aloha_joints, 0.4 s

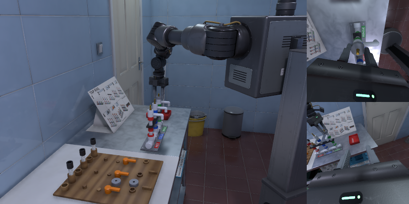R joints 80 54 -124 105 20 -7 -104, 604 -215 295, 66 67 -34, 71 -70 0, 48. L joints 93 14 -126 57 -61 21 -96, 654 241 227, 0 0 -100, -80 -60 0, 40. Torso joints 933. Camera -646 788 682, 88 -35 -33, -37 -93 -1
[1.626, 0.239, -2.204, 0.987, -1.057, 0.374, -1.671, 0.36, 1.401, 0.941, -2.156, 1.833, 0.352, -0.124, -1.817, 0.43, 0.933]

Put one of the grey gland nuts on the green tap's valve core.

[1.631, 0.228, -2.242, 0.977, -1.028, 0.403, -2.227, 0.27, 1.405, 0.939, -2.155, 1.832, 0.348, -0.125, -1.813, 0.43, 0.932]
